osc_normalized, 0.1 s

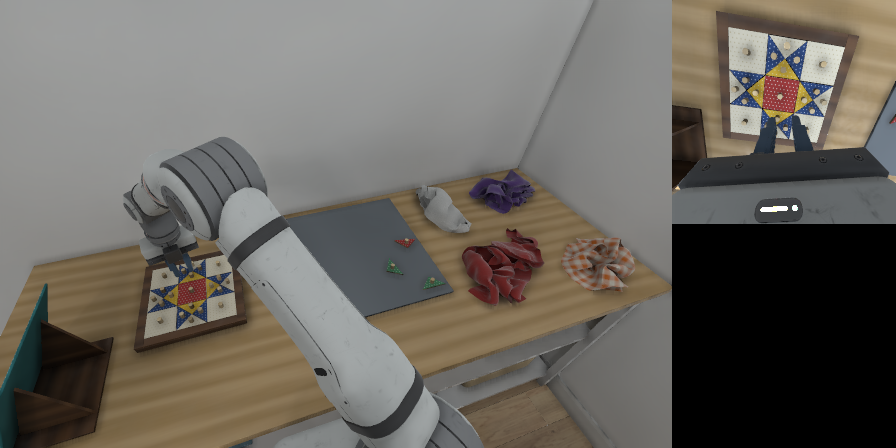R 607 349 939, 4 1 -100, 24 -97 0, 22. Base. Camera 2 126 1577, 70 -21 -68, -29 -96 0

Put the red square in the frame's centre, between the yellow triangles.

[-0.002, -0.004, 0.010, 0.000, 0.000, 0.000, 0.60, 0.000, 0.000, 0.000]
